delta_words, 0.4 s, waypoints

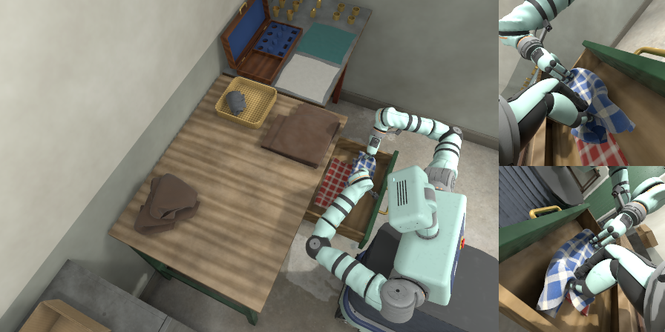R 450 1375 823, -12 99 1, -44 -5 -89, 0, tips 12 23 104, 17 35 103, 3 35 104. L 395 1375 711, -7 99 9, -45 5 -89, 0, tips 12 -26 105, 18 -36 103, 3 -38 105. Base. Camera 2148, -4 86 50, 100 5 0

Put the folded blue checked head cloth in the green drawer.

R right 1 down 33 near 50 tipnear 2 tipright 5t505530487i497483490m501492495 L right 1 down 33 near 50 tipnear 3 tipright 4t505464483i496519488m502510493 B500500500
